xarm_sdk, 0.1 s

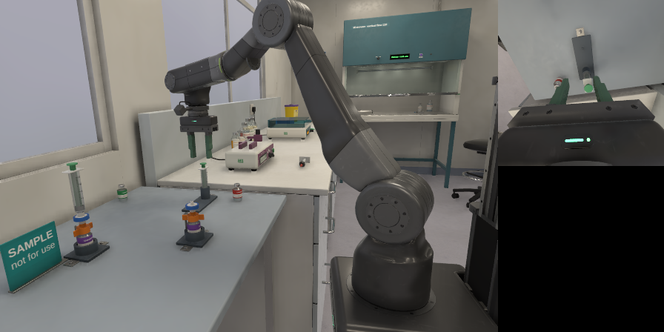R 566 -319 169, 0 1 -100, 98 -17 0, 46. Camera 214 603 355, 20 -95 -23, -98 -20 -4
arm.set_servo_cartesian([565.7, -319.0, 168.7, -179.8, -0.4, 80.0])
arm.set_gripper_position(359)

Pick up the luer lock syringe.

arm.set_servo_cartesian([574.1, -351.4, 158.5, -179.8, 0.0, 84.0])
